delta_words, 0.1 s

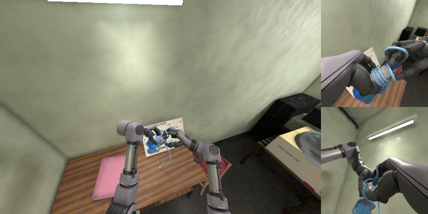R 30 530 350, -92 37 11, -27 -82 50, 42, tips 15 19 125, 23 75 126, 5 75 126, -11 40 66, -27 38 59. L -16 565 373, 53 81 -25, -29 -11 -95, 34, tips 11 -19 124, 23 -72 125, 5 -64 126, -12 -43 55, -28 -40 50. Base. Head 6 40. Camera 1028, 0 64 77, 100 0 0

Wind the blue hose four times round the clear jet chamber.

R right 3 up 1 away 1 tipnear 2 ccw 1 tipright 2 open 6t500498500i501505500m500502500r500500499l500500501 L right 0 tipaway 0 close 15t506472493i499514497m500514494r500500500l500500500 B500500500 E499500
